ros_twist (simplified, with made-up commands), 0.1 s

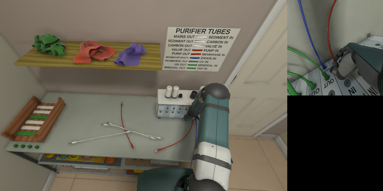R 611 -207 879, 45 -66 -60, 2 68 -73, 0, tips 18 37 105, 20 54 106, 6 43 71. Base. Head 2 48. Camera 19 176 1794, 67 2 -74, 4 -100 0

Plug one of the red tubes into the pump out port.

twist: {linear: {x: 0.001, y: -0.006, z: -0.006}, angular: {x: 0.00, y: 0.00, z: 0.00}}
gripper: {position: 0.001}
thumb: {thumb_x: -0.002, thumb_y: 0.013, thumb_z: -0.004}
index: {index_x: 0.000, index_y: 0.000, index_z: 0.000}
middle: {middle_x: 0.000, middle_y: 0.000, middle_z: 0.000}
cmd_vel: {linear: {x: 0.000, y: 0.000}, angular: {z: 0.00}}
head: {pan: 0.00, tilt: 0.00}
